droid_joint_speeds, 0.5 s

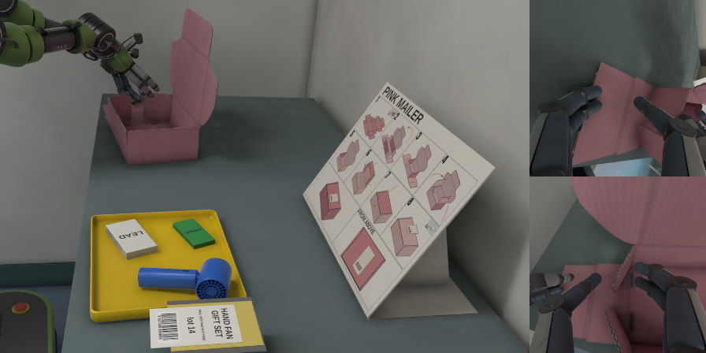R joints -45 7 81 24 -35 95, 520 182 101, 68 13 -72, 19 -98 1, 45, tips 0 -32 146, 12 30 147, -12 30 147. L joints 39 7 63 79 -93 55, 512 309 38, 48 -47 -74, 23 -74 63, 44, tips 0 31 146, 12 -30 147, -12 -29 146. Torso joints 738. Base. Camera 294 -1364 584, 32 85 -43, 94 -32 9

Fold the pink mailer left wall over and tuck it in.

[0.04, 0.07, -0.46, 0.43, 0.31, -0.50, 0.64, 0.000, 0.000, 0.000, 0.000, 0.000, 0.000, 0.000, 0.000, 0.000, 0.00, 0.01, -0.02, 0.00, 0.00, -0.01, 0.64, 0.000, 0.000, 0.000, 0.000, 0.000, 0.000, 0.000, -0.004, 0.001, 0.000, 0.000, 0.000, 0.000]
